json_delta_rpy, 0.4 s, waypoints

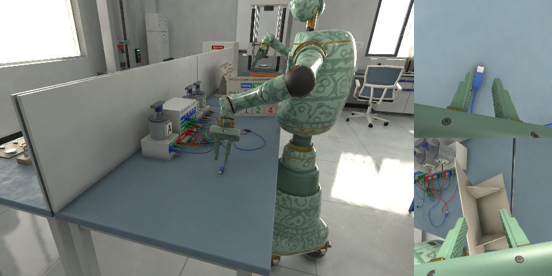R 353 -458 314, 35 55 -75, 26 -83 -49, 50. L 329 520 59, 2 41 -91, 100 -2 1, 30. Base. Camera 131 1314 499, 28 -87 -40, -95 -31 1

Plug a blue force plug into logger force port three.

{"left": {"position": {"x": -5.1, "y": -0.4, "z": -44.0}, "rotation": {"roll": -0.5, "pitch": -0.1, "yaw": 0.0}, "grip": 0.24}, "base": {"forward": 0.1, "left": 0.0, "turn_left": 0.0}}
